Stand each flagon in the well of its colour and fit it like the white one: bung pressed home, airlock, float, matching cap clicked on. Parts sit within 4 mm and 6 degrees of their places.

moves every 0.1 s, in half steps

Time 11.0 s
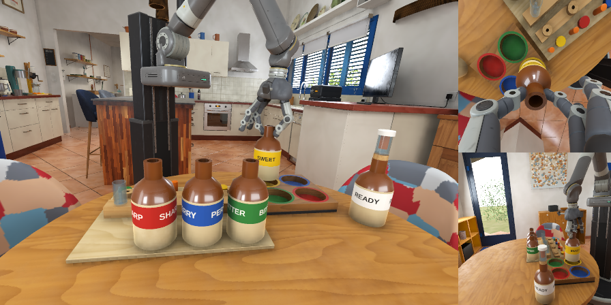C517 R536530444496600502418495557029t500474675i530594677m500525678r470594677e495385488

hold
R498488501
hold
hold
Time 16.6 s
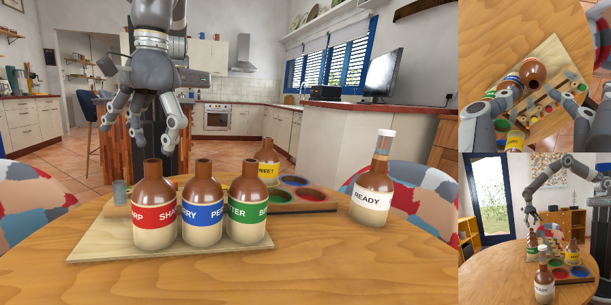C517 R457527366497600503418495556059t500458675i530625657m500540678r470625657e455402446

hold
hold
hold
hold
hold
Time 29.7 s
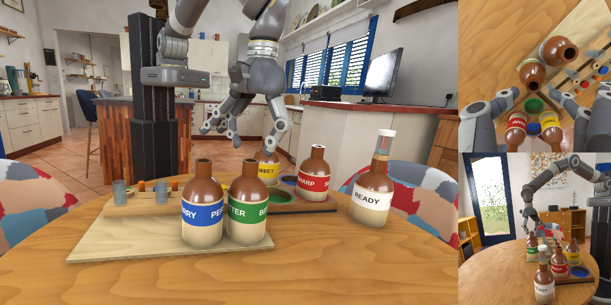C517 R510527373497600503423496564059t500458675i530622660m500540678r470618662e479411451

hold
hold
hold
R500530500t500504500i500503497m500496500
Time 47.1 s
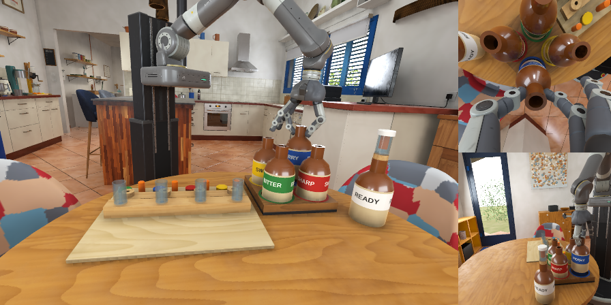C517 R566530448496600503418495557030t500473675i530596676m500526677r470595676e509397494

hold
R498496501
R498502501502500501500
R498508499
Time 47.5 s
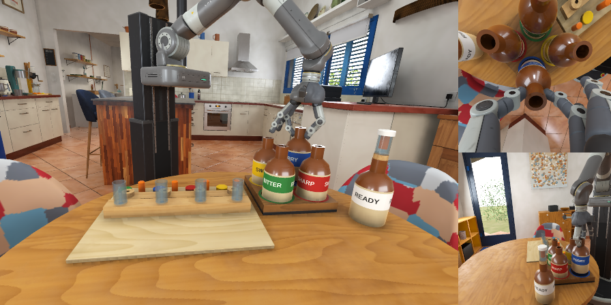C517 R566532448496600503418494557030t500473675i530596676m500526677r470595676e510398494

R500510500
R499512502500500500500
R497514503
R499516502
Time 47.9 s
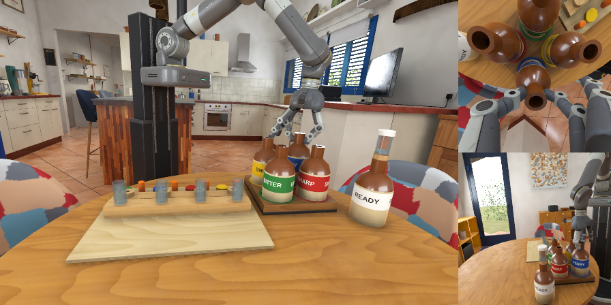C517 R566537448495600503418494557030t500473675i530596676m500526677r470595676e511402493

R499516502
R500510500
R498502499500500500500
hold
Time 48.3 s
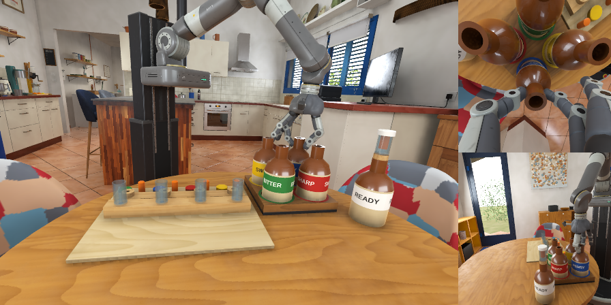C517 R566541448495600504418494557030t500473675i530596676m500526677r470595676e513405492

hold
hold
R499502502t500522492m500466486
R499500502t500500501m500499500
Rt500499500m500501500
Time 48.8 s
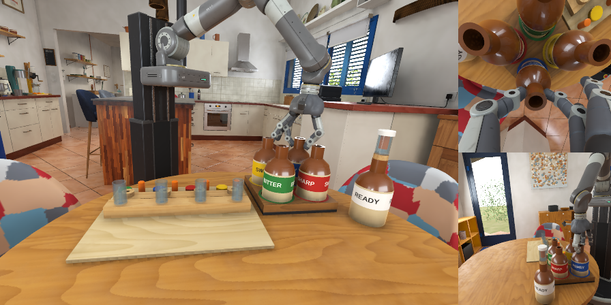C517 R566541448496600503418494557031t500472676i530596676m500526678r470595676e513405492

Rt500498500m500502500
Rt500498499m500503500
Rt500493499i500508496m500508500r500509496
Rt500488499i500517490m500510500r500519490
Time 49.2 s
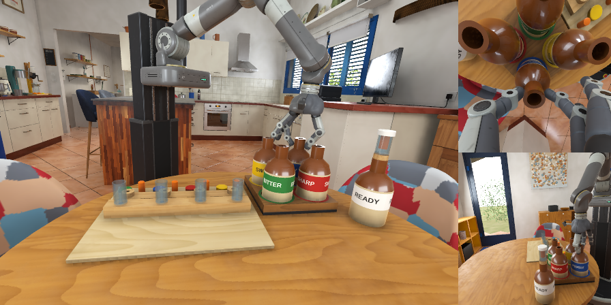C517 R566541449495600504418494557040t500467676i530597675m500531678r470597675e513405492

R497496501t500489500i500520487m500508500r500520488
R498474499t500494500i500516489r500516489
R496450499t500499501i500513490m500502500r500512491
R485428495500498500500i500509493r500509493
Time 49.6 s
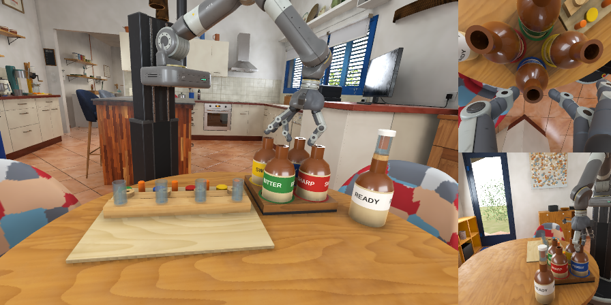C517 R566535449496600503418494557057t500458675i530619662m500538678r470619662e511401493

R467422492500496500500
R437444481500494500500r500502498e452442494
R408476474500494500500i500501499
R395502468500494500500
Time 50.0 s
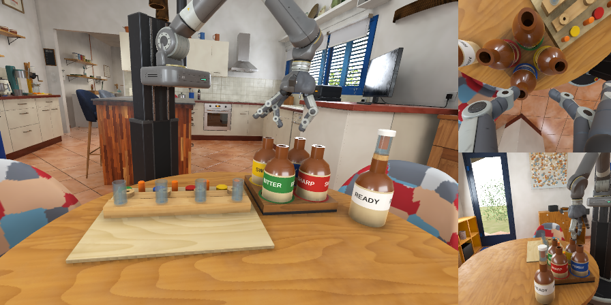C517 R555524446496600503416495554057t500459676i530624657m500539678r470623658e501388493

R390516468500492500500r500503497
R388526470500490500500
R390530468500490500500
R390532468500490500500
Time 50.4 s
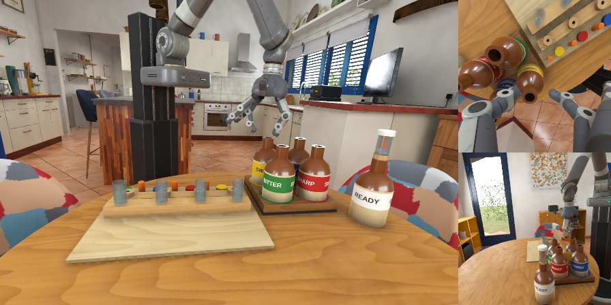C517 R527529438497600502412496547057t500459676i530625657m500539678r470622659e492383486

R390532468500490500500e454496452
R390534468500490500500e451500449
R392536469500488500500e453504450
R392536471498488499500
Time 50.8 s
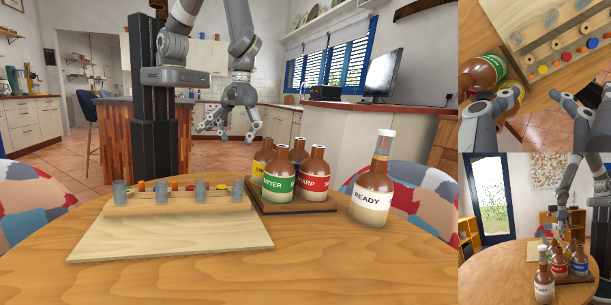C517 R503537430497600502408497539057t500459676i530625657m500539678r470622659e481383475

R392536471498490499500
R390534470500490500500
R392534469501488498500
R392536469499488498500
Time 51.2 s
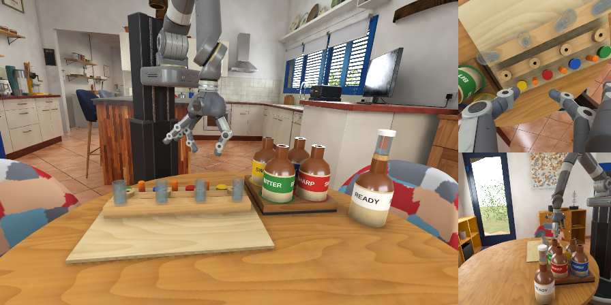C517 R479545424498600501405498530057t500459676i530625657m500539678r470622659e468386463

R392536469498490499500
R390534468498492499500
R390536468498492499500e412528454
R392536469500490500500e410530460
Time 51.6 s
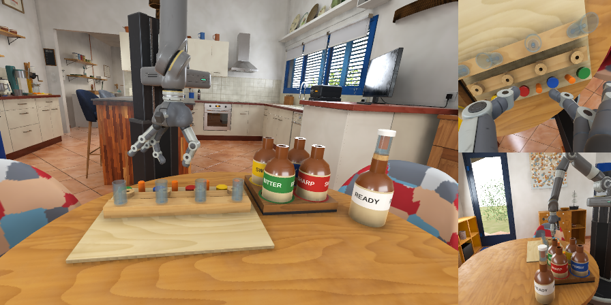C517 R454553417499600500403499523057t500459676i530625657m500539678r470622659e450392452

R392534469501492498500e414532465
R398532473499494498500e418532473
R405532475498494499500e425532479
R425524479e441528486
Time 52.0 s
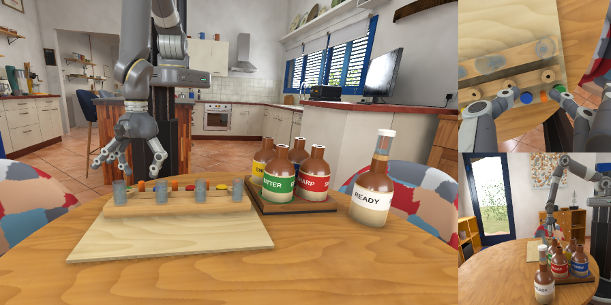C517 R431561410500600500401500517057t500459676i530625657m500539678r470622659e431399446

R448516484
R475508494
hold
R500498500
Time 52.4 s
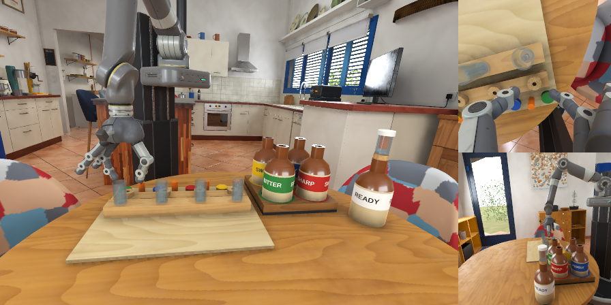C517 R424563408500600500401500517057t500459676i530625657m500539678r470622659e426402445

hold
R500500500
hold
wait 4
R502502499
